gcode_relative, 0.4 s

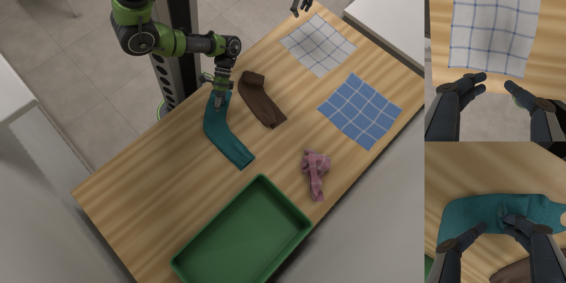R 222 -188 815, 8 -23 -97, -31 92 -24, 28, tips 0 -23 145, 12 22 147, -12 22 147. L 321 331 904, 21 2 -98, -28 -96 -8, 30, tips 0 24 145, 12 -23 146, -12 -23 146. Base. Camera 441 -624 1750, -16 29 -94, 86 51 1

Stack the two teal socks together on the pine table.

T1 G91 G1 X-3.9 Y6.8 Z21.3 A5.0 B2.0 C0.1 S28.2
T2 G91 G1 X0.3 Y0.1 Z-0.2 A0.0 B0.0 C0.0 S30.1
